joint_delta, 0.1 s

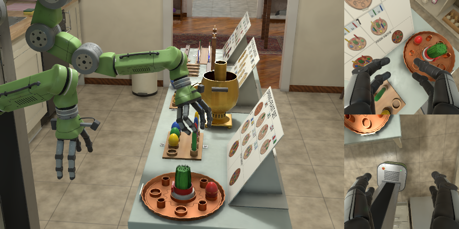R joints -7 -58 68 100 131 137 -142, 312 -158 202, 4 6 -100, 14 -99 -5, 126, tips 18 -74 147, 18 74 147, -18 74 147, -18 -74 147. L joints 12 -22 72 47 47 -89 73, 582 219 182, 44 -25 -86, -49 -87 0, 50, tips 19 33 146, 18 -33 146, -18 -33 146, -18 33 146. Torso joints 783. Base. Camera 950 -1197 869, -29 87 -40, 95 31 0

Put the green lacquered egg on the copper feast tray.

R499500500500499500501500i500500500m500500500 L590489509499584423386501t500500500i500499500m500500500r500501500 B500500500
